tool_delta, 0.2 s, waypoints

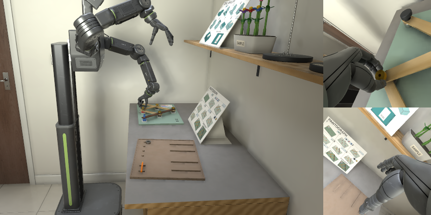R -2 76 1297, 0 100 0, 99 0 11, 81, tips 13 -10 103, 18 89 104, 3 90 105, -11 90 102, -24 88 86. L -125 594 1877, 0 100 0, 87 0 -49, 18, tips 12 -23 104, 21 -55 105, 5 -54 106, -9 -36 47, -18 -35 42. Base. Camera 657, 1 30 95, 100 -3 0

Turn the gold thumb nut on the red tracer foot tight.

R500500500 L500500500500500483502t500502500i500499500m500498500r500501500l500500500 B500500500
